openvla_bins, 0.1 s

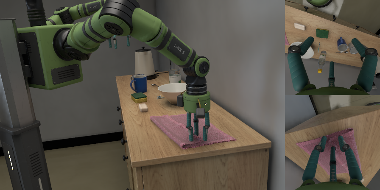R 181 133 821, 8 96 27, -89 19 -41, 37. L -129 -254 1342, 8 96 27, -80 -10 60, 102. Camera 1197, -8 -96 -27

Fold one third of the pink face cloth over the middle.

139 119 127 128 126 127 93 128 128 128 128 128 128 255
